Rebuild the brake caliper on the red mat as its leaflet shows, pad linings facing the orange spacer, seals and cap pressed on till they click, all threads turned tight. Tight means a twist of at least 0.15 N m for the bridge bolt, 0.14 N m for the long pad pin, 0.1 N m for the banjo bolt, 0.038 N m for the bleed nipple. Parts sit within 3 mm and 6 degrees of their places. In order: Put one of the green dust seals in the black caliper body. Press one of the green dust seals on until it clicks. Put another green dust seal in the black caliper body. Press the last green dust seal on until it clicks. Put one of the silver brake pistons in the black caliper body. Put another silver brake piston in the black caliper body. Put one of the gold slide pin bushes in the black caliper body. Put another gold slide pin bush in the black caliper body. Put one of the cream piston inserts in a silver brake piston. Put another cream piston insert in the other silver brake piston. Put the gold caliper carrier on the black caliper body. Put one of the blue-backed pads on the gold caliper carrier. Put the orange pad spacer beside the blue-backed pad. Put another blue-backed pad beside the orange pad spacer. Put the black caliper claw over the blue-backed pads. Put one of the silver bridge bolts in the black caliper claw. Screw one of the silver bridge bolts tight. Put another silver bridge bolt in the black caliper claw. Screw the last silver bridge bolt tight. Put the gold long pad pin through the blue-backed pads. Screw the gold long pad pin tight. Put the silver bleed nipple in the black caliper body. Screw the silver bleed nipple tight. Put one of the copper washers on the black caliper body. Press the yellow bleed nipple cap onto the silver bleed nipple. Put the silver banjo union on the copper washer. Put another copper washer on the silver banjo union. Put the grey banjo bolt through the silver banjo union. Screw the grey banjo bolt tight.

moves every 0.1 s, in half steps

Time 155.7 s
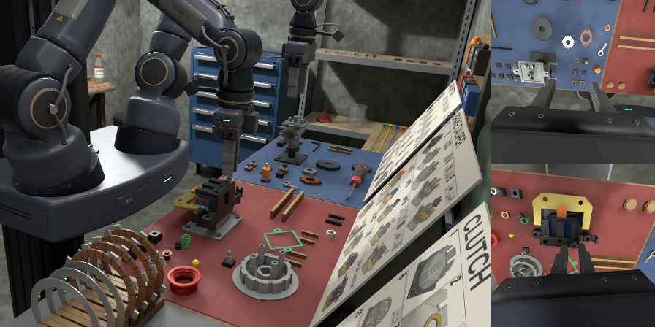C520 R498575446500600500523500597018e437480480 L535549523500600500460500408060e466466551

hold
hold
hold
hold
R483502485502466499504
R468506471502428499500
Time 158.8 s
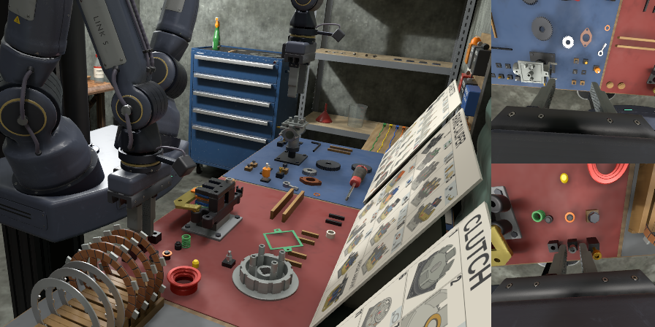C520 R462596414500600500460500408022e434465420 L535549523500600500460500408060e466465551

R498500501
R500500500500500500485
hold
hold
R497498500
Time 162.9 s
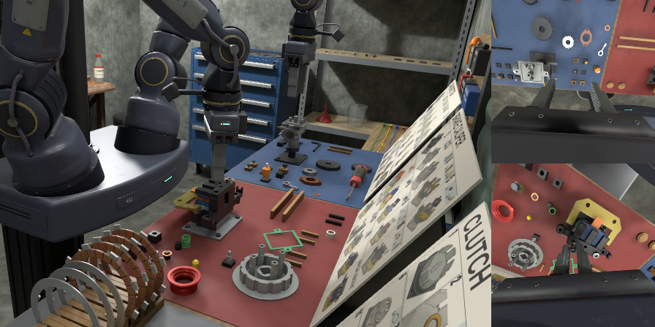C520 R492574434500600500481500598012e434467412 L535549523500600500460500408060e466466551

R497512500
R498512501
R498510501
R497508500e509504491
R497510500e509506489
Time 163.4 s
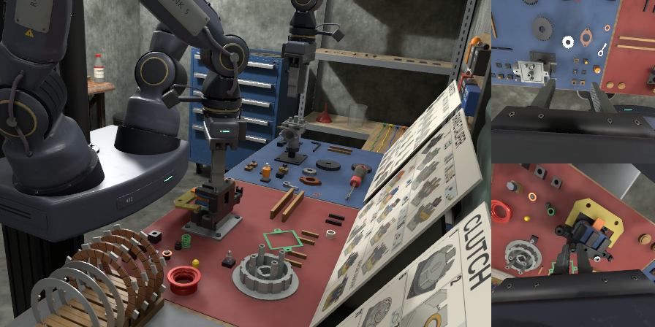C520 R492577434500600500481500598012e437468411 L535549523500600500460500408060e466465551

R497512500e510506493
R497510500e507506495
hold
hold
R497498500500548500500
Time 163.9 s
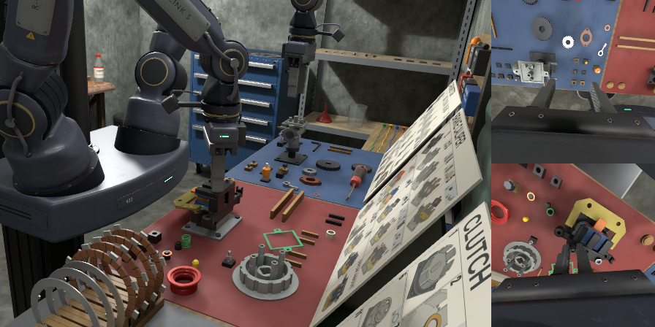C520 R492579434500600500485500599012e438469410 L535549523500600500460500408060e466466551

R497498500500598500500
R497498500500620500500
R497498500500620500500
R497498500500618500500e501490536
R497498500500618500500
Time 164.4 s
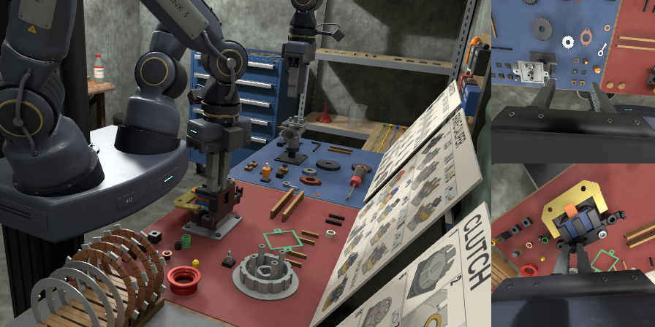C520 R492579434500600500581500558012e438467417 L535549523500600500460500408060e466465551

R497498500500620500500
R497498500500620500500
R497498500500622500500e499496540
R497498500500618500500
R498498501500618500500
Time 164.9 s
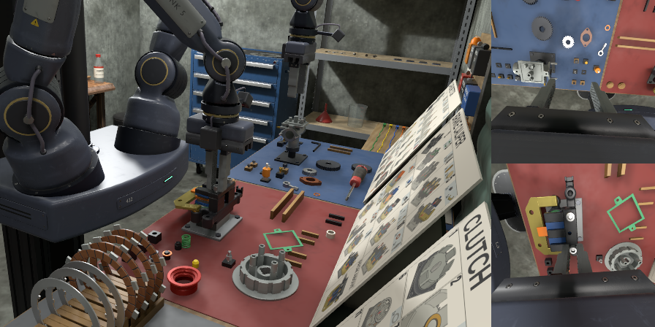C520 R492579434500600500588500452012e437465427 L535549523500600500460500408060e466466551

R498500501500618500500
R497500500500618500500e500500549
R497500500500618500500
R497500500500620500500
R497500500500618500500
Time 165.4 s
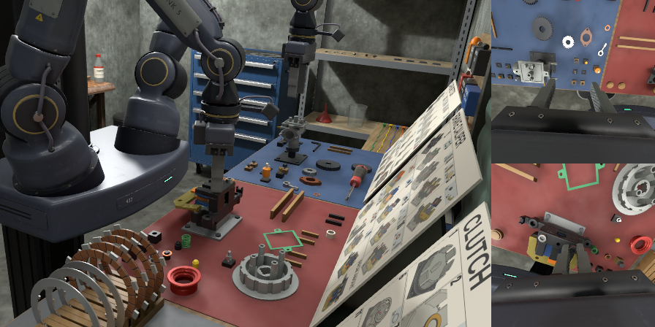C520 R492579434500600500495500400012e437465439 L535549523500600500460500408060e466466551

R497500500500620500500e504506558
R497500500500620500500
R497500500500618500500
R497500500500620500500
R497500500500616500500e507522566
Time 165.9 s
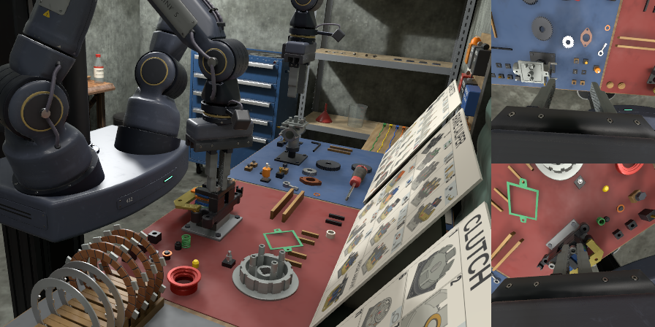C520 R492579434500600500408500461012e438468454 L535549523500600500460500408060e466465551

R497500500500620500500
R497500500500620500500
R497500500500618500500
R497500500500618500500
R497500500498620501500e512544567
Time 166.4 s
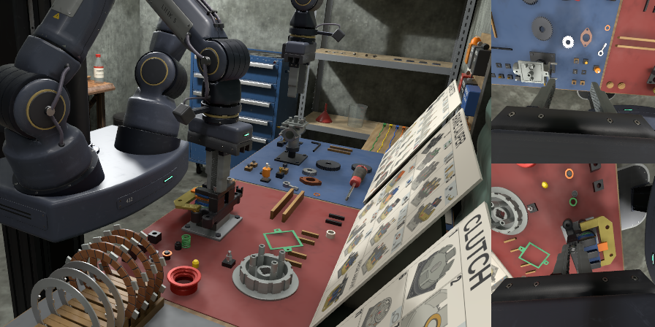C520 R492579434500600501425500566012e440476471 L535549523500600500460500408060e466466551

R497500500498618501500
R497500500500620500500
R497500500500620500500
R497500500500610500500e514550549
R497500500500570500500
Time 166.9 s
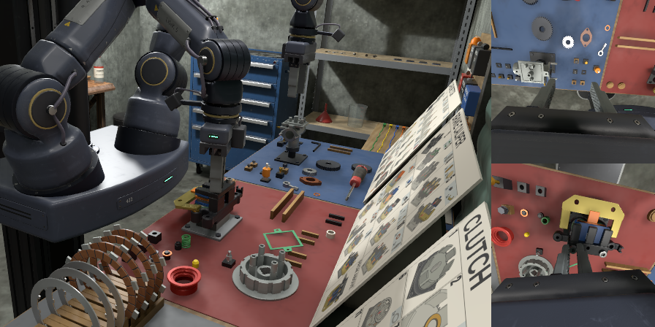C520 R492579434500600500520500598012e444488486 L535549523500600500460500408060e466466551

hold
hold
hold
R497500500500500500510
R497500500500500500506
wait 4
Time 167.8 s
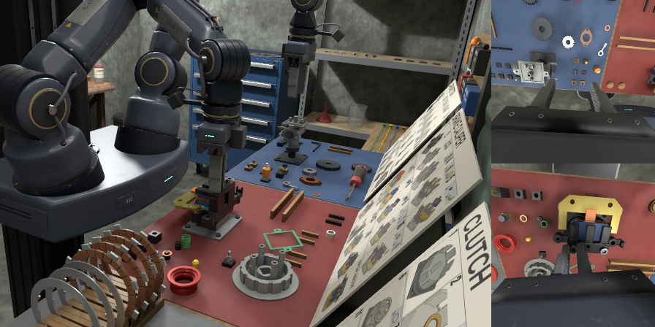C520 R492579434500600500524500597012e444490487 L535549523500600500460500408060e466466551

hold
hold
R496498498500474500500
R496494498500426500500
R497494500500392500500
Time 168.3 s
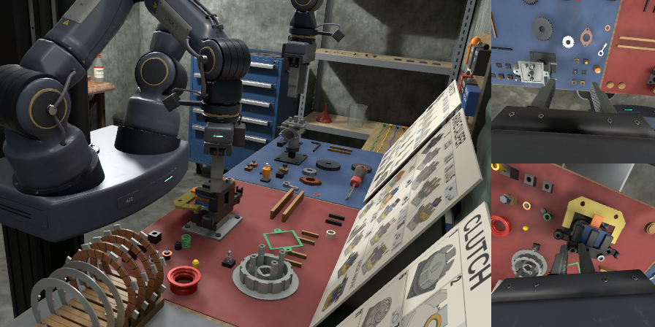C520 R492579434500600500499500600018e443486484 L535549523500600500460500408060e466466551

R499496498500384500500
R499498498500382500500e487458450
R497498500500380500500
R497498500500380500500
R497498500500382500500
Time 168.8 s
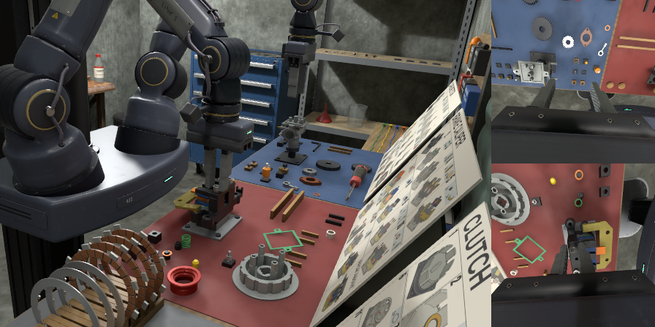C520 R492579434500600500410500544018e440475470 L535549523500600500460500408060e466466551

R497498500500380500500e492468440
R497500500500382500500
R497500500500378500500
R497498500500378500500
R497498500501382502500e496486442
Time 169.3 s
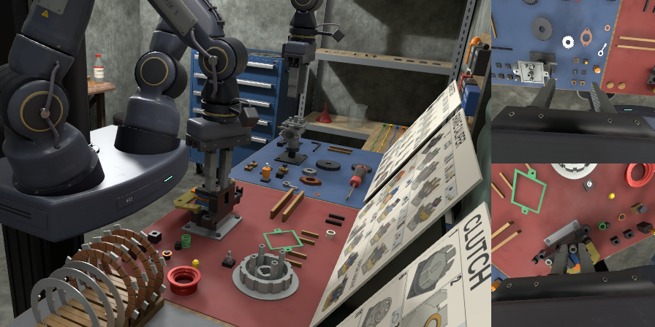C520 R492579434500600499423500437018e437467452 L535549523500600500460500408060e466465551

R499498498501384502500
R499498498500382500500
R497498500502380499500
R497500500500380500500e500496451
R497500500500382500500
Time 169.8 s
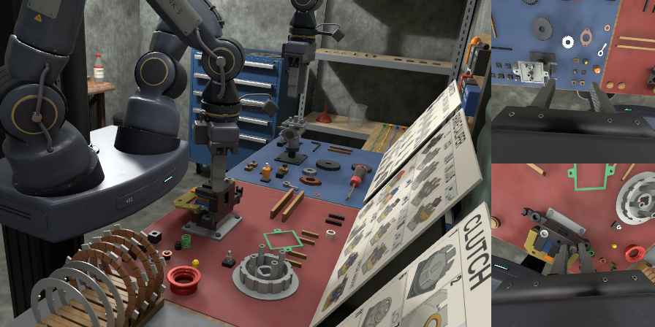C520 R492579434500600500533500406018e437465437 L535549523500600500460500408060e466466551

R497498500500380500500
R497498500500382500500
R497500500500380500500e502502464
R497500500500378500500
R497498500500380500500
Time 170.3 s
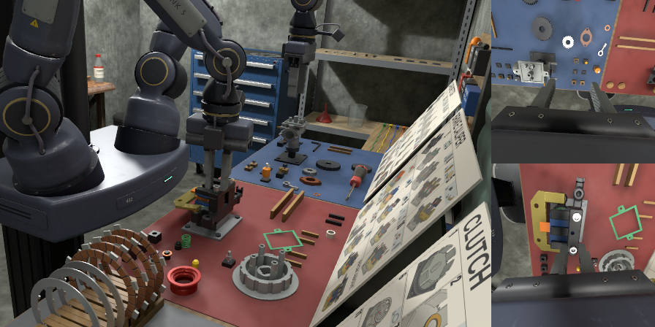C520 R492579434500600500599500489018e437465426 L535549523500600500460500408060e466466551

R497498500500380500500
R497500500500382500500
R497500500500380500500e504506471
R497498500500380500500
R498498501500382500500
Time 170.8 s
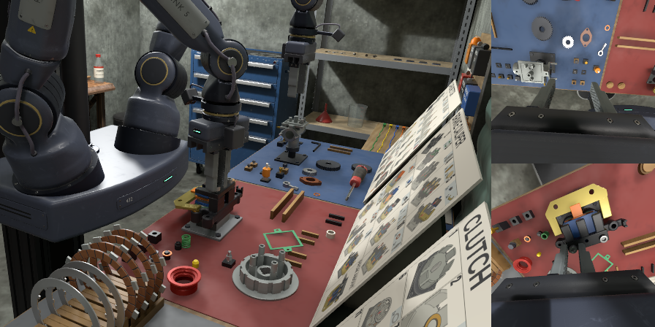C520 R492579434500600499554501584018e438467416 L535549523500600500460500408060e466465551

R500498500502380499500
R499500498502382499500
R497500500500408500489e502506482
R496500501500452500500
R498498501
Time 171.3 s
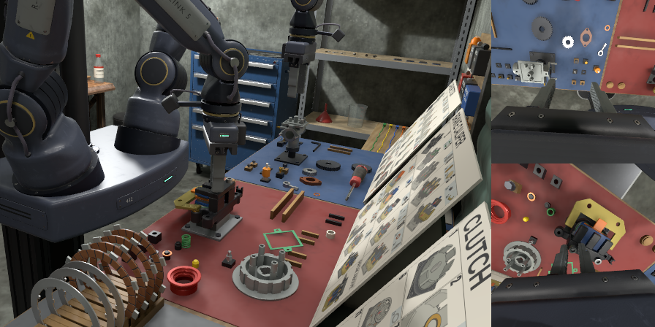C520 R492579434500600500480500598018e438469410 L535549523500600500460500408060e466465551

hold
hold
hold
R497498500500528500500
R497500500500574500500
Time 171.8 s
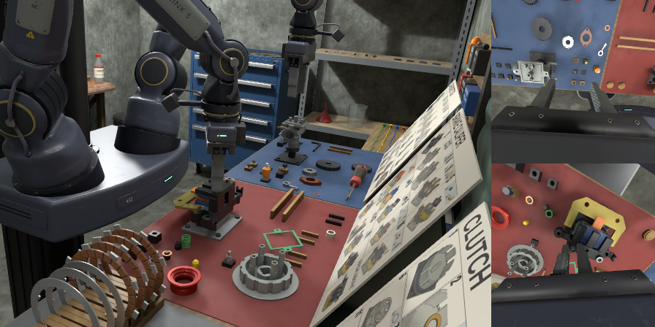C520 R492579434500600500496500600012e438468410 L535549523500600500460500408060e466465551

R497500500500608500500
R497500500500618500500
R497500500500622500500e499492537
R497500500500618500500
R497500500500618500500
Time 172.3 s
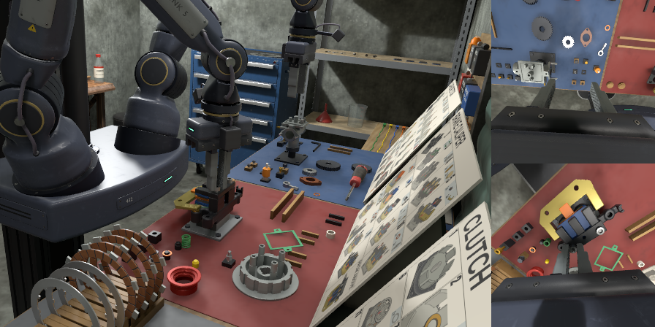C520 R492579434500600500588500548012e437466418 L535549523500600500460500408060e466466551

R497500500500618500500
R497500500500620500500e500494539
R497500500500618500500
R497500500500618500500
R497500500500616500500
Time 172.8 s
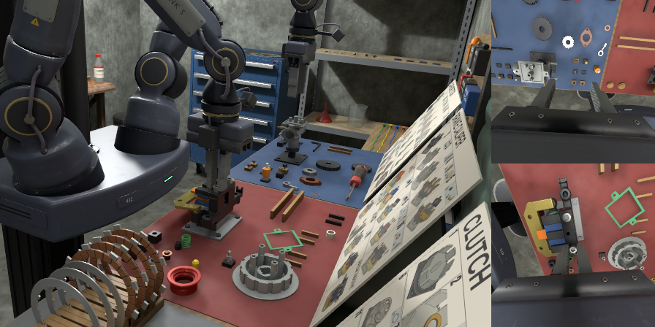C520 R492579434500600500582500443012e437465428 L535549523500600500460500408060e466465551

R497500500500620500500e502498548
R497500500500622500500
R497500500500618500500
R497500500500620500500
R497500500500618500500e503508557
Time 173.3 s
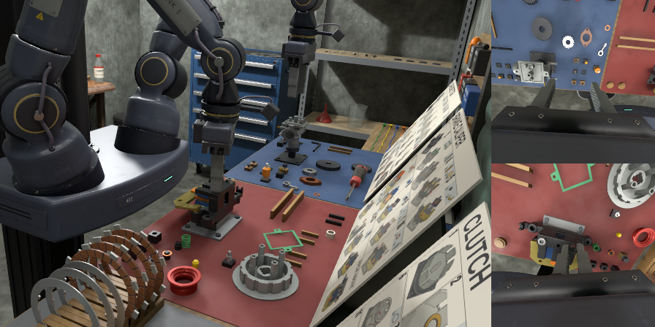C520 R492579434500600500484500401012e437465440 L535549523500600500460500408060e466465551

R497500500500618500500
R497500500500620500500
R497500500500620500500
R497500500500618500500e507520566
R497500500500616500500
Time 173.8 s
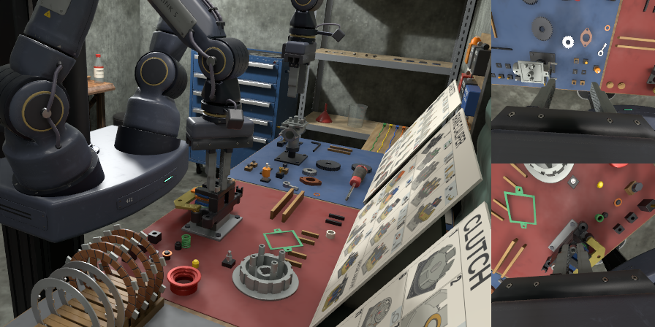C520 R492579434500600500408500462012e438469457 L535549523500600500460500408060e466466551

R497500500500618500500
R497500500500618500500
R497500500498618501500
R497500500498618501500e512542567
R497500500500618500500
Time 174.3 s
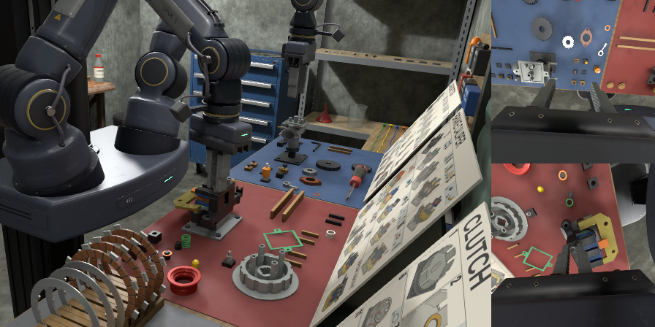C520 R492579434500600500433500574012e440477473 L535549523500600500460500408060e466466551

R497500500499620498500
R497500500499618498500
R497500500500620500500e516552555
R497500500500592500500
R497500500500546500500
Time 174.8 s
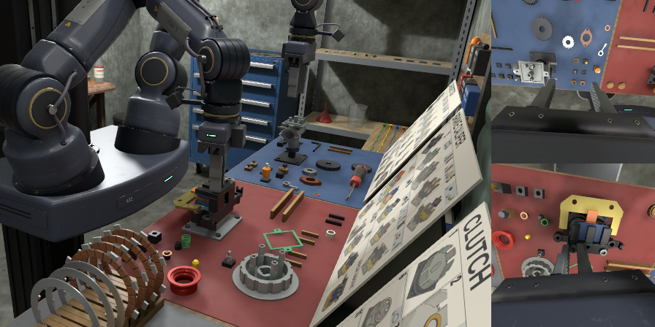C520 R492579434500600500523500597012e444489487 L535549523500600500460500408060e466465551

R497500500500512500500
hold
hold
R497500500500500500510
R497500500500492500505
R497500500500450500500
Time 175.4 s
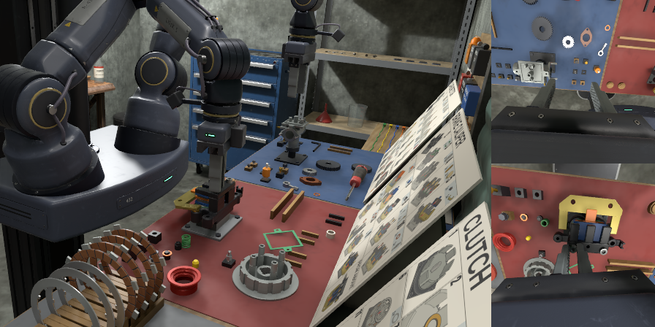C520 R492579434500600500518500598012e444489487 L535549523500600500460500408060e466465551

R497500500500404500500
R497500500500382500500
R498498497500382500500e488458452
R496498498500382500500
R497498500500382500500
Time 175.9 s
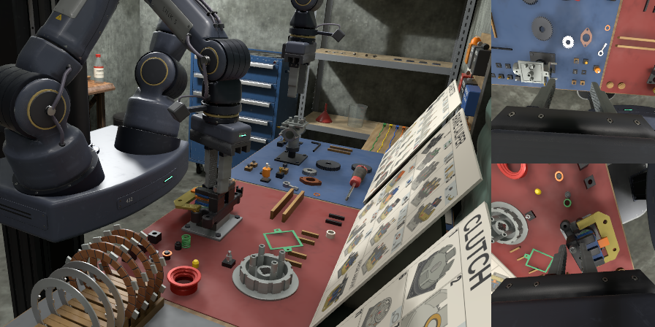C520 R492579434500600500421500562017e441478475 L535549523500600500460500408060e466466551

R497498500500382500500
R497498500500382500500
R497498500500380500500e492470440
R497498500500380500500
R497498500500382500500
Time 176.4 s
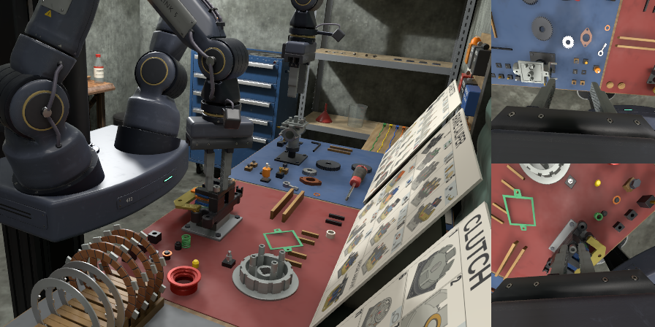C520 R492579434500600500410500457017e438469458 L535549523500600500460500408060e466465551

R499498498500382500500
R499500498500380500500e498488441
R497500500501384502500
R497498500501380502500
R497498500500380500500
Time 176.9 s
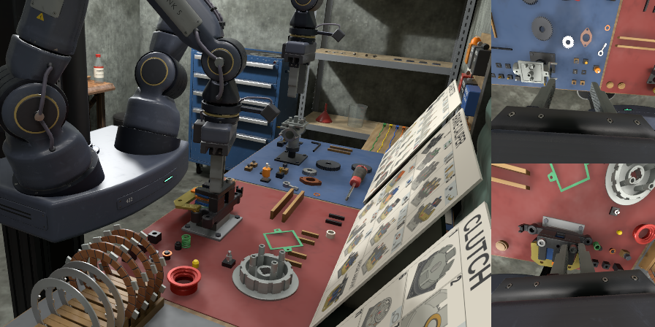C520 R492579434500600500500500400017e437465441 L535549523500600500460500408060e466466551

R497500500500382500500e499496457
R497498500500380500500
R498498501500380500500
R497500500500380500500
R497500500500380500500e503502462
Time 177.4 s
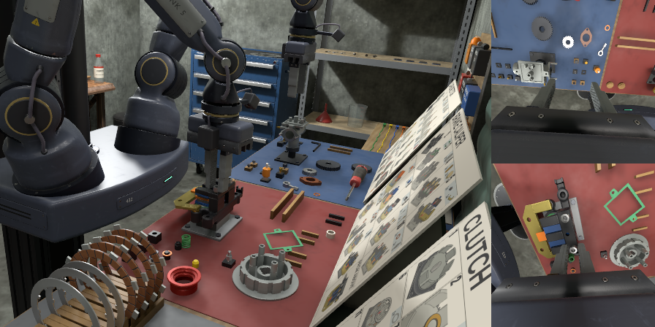C520 R492579434500600500590500457017e437465428 L535549523500600500460500408060e466466551

R497498500500384500500
R497498500500382500500
R497498500500382500500
R497500500500380500500e503508469
R497500500500380500500
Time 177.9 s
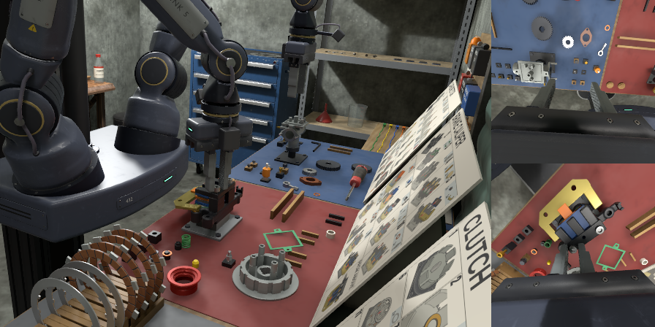C520 R492579434500600499585500553017e438466419 L535549523500600500460500408060e466465551

R497498500500382500500
R499498498500382500500
R500500500501380502500e505508472
R498500501501390502489
R497498500500430500500
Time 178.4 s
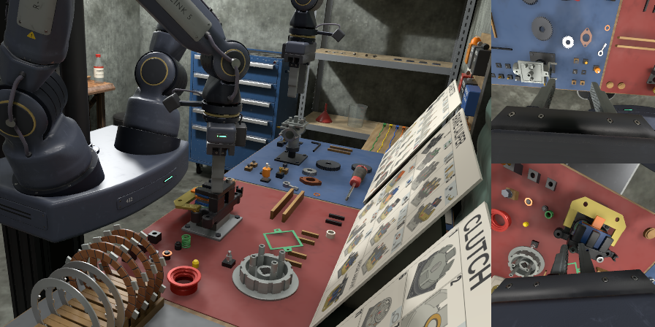C520 R492579434499600500485500599017e439469411 L535549523500600500460500408060e466466551

R497498500
R498498501502496499500
R498500501
hold
R498500501500508500500
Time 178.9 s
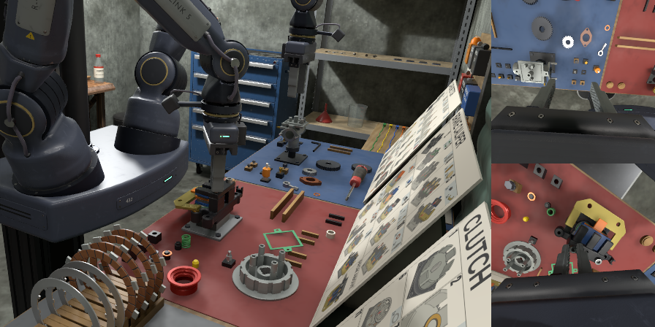C520 R492579434500600500481500598012e438469410 L535549523500600500460500408060e466466551

R498500501500550500500
R497500500500596500500
R497500500500618500500
R497500500500620500500e498490536
R497500500500618500500
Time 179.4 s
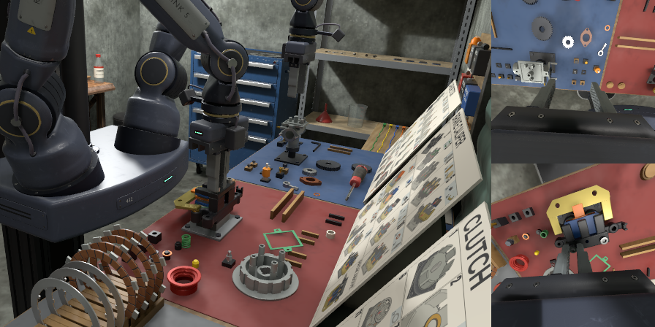C520 R492579434500600500567500574012e438467415 L535549523500600500460500408060e466465551

R497500500500618500500
R497500500500618500500
R497500500498620501500
R497500500498622501500e501494543
R497500500500622500500
